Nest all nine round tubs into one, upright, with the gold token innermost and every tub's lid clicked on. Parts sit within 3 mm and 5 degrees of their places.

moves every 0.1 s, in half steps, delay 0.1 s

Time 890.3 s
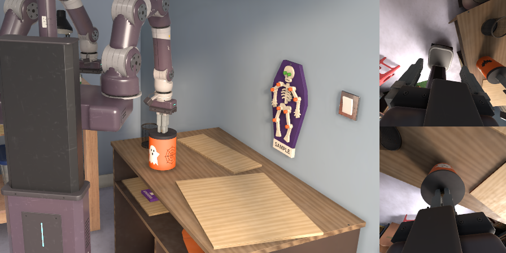C519 R479665708500600500591500458009e471541690 L403636735500600499600500491094e381525696

hold
hold
hold
R498498499500500500531
hold
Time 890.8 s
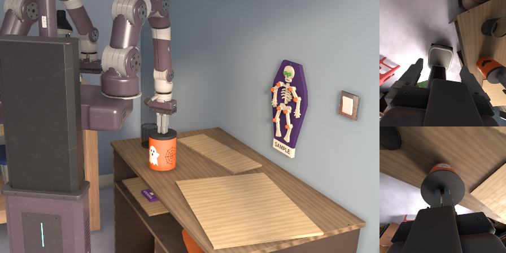C519 R479666707500600500591500458009e471541690 L403636735500600499600500491094e381525696

hold
hold
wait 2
R499492498
R499478498
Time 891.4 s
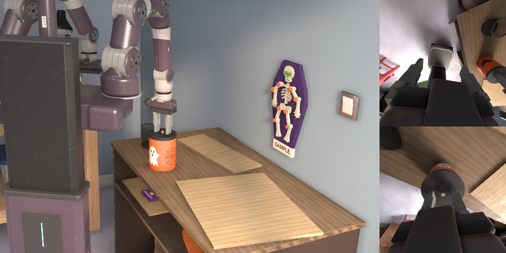C519 R479665707500600500591500458040e471541690 L403636735500600499600500491094e381525696

R497456497
R496432495
R495416491
R492412486
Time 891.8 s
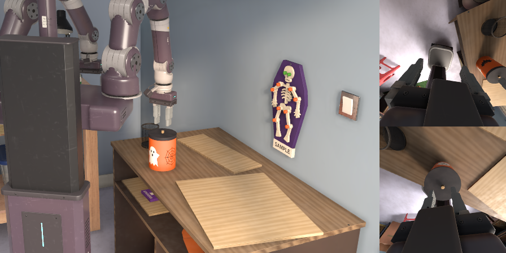C519 R479655707500600500591500458040e469534686 L403636735500600499600500491094e381525696

R491426484
R492448486
R495470489
R496488493
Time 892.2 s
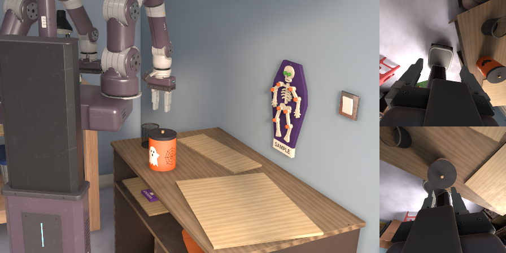C519 R477641704500600500591500458040e464523675 L403636735500600499600500491094e381525696

hold
hold
hold
hold
